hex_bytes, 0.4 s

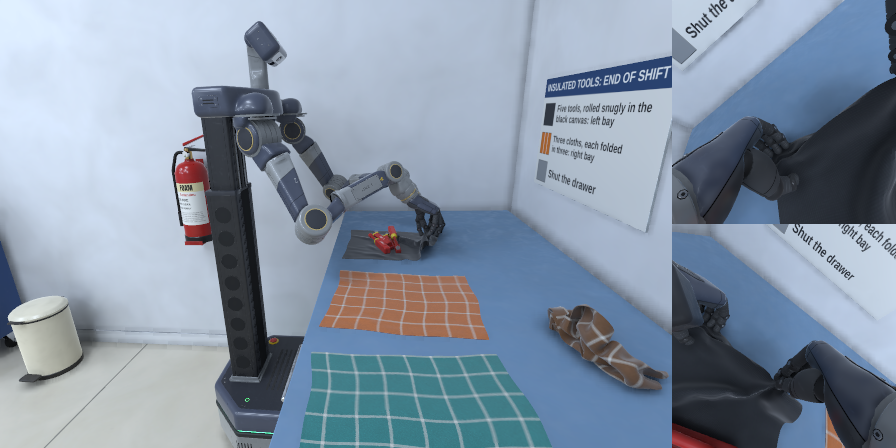R 283 382 1107, 6 100 7, 100 -5 -5, 0, tips 16 48 124, 23 56 127, 4 48 126, -12 47 122, -28 49 110. L 336 447 1275, 0 100 -7, -98 2 21, 40, tips 15 -20 124, 21 -74 125, 4 -74 125, -13 -75 121, -27 -77 110. Base. Camera 1282, -1 30 95, 100 4 0

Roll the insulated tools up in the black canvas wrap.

800800800800800800FFF800800800800800800800800800800800800800800800807813807800800800B638007B080080086180180084E7FE80084E800801842800800800800
